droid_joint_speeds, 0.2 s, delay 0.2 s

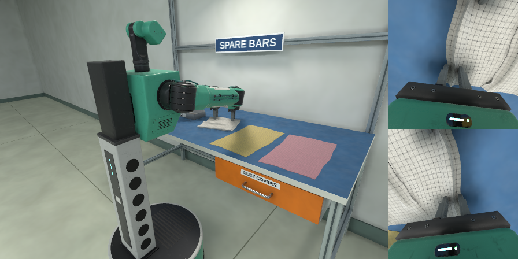R joints 79 2 -87 39 81 -83 -69, 771 -33 813, 0 1 -100, 96 29 0, 26. L joints 78 17 -86 61 79 -85 -28, 732 103 813, 0 0 -100, -95 -30 0, 25. Torso joints 581. Base. Camera -522 -899 1332, 66 66 -36, 69 -72 -5

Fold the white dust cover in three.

[0.00, 0.01, 0.01, 0.01, 0.01, -0.02, 0.00, 0.85, 0.00, 0.02, 0.00, 0.07, -0.03, 0.02, 0.05, 0.84, 0.000, 0.000, 0.000, 0.00]
